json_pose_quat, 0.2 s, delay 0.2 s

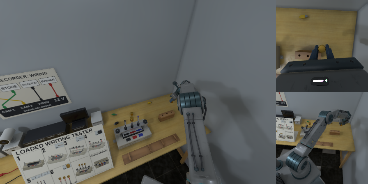R 782 176 892, 23 30 -93, 80 -61 0, 24. Base. Camera 3 183 1570, 72 29 -63, 38 -93 0
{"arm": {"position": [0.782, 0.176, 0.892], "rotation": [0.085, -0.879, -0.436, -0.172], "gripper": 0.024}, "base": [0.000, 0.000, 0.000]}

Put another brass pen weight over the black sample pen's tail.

{"arm": {"position": [0.736, 0.205, 0.974], "rotation": [0.104, -0.832, -0.521, -0.160], "gripper": 0.014}}
